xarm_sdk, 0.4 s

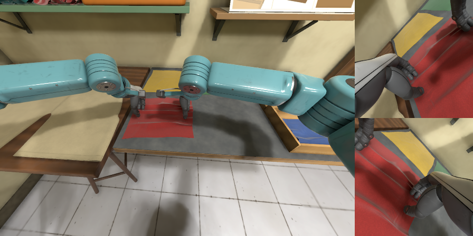R 620 0 16, -6 0 -100, 100 0 -6, 32, tips 15 22 124, 21 69 125, 4 70 125. L 616 186 16, -6 0 -100, -100 0 6, 31, tips 15 -24 124, 21 -70 125, 4 -71 125. Base. Head 4 46. Camera 258 6 353, 69 5 -72, 7 -100 0
right.set_servo_cartesian([619.7, 0.0, 15.5, -176.6, 0.0, 90.2])
right.set_gripper_position(287)
right.move_thumb(14.9, 22.3, 124.0)
right.move_index(20.7, 69.2, 124.8)
right.move_middle(4.1, 70.3, 124.9)
left.set_servo_cartesian([615.6, 186.0, 15.6, 176.6, 0.0, -90.0])
left.set_gripper_position(278)
left.move_thumb(15.2, -23.9, 124.1)
left.move_index(21.4, -70.1, 124.7)
left.move_middle(4.2, -70.7, 124.8)
base.move(0.0, 0.0, 0.0)
head.move(4.1, 46.1)

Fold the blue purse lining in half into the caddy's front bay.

right.set_servo_cartesian([625.9, -0.6, 13.6, -176.4, 0.0, 90.1])
right.set_gripper_position(316)
right.move_thumb(14.9, 23.3, 124.0)
right.move_index(21.3, 75.3, 126.1)
right.move_middle(4.2, 72.4, 126.2)
left.set_servo_cartesian([622.3, 186.5, 13.6, 176.5, 0.0, -90.0])
left.set_gripper_position(311)
left.move_thumb(15.4, -23.5, 123.8)
left.move_index(21.8, -74.3, 125.4)
left.move_middle(4.2, -73.2, 125.6)
base.move(0.1, 0.0, 0.0)
head.move(4.0, 46.1)
